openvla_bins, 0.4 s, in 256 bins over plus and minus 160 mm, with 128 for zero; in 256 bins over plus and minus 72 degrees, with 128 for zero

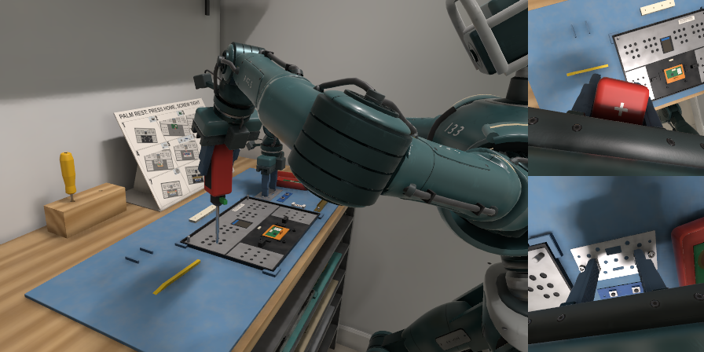R 17 44 1197, -5 94 33, 43 -28 86, 48. L -90 -19 697, -30 72 63, 82 -15 55, 42. Base. Camera 458, 5 -94 -33

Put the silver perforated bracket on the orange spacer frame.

130 106 103 128 128 128 89 128 128 128 128 128 128 74 128 128 128
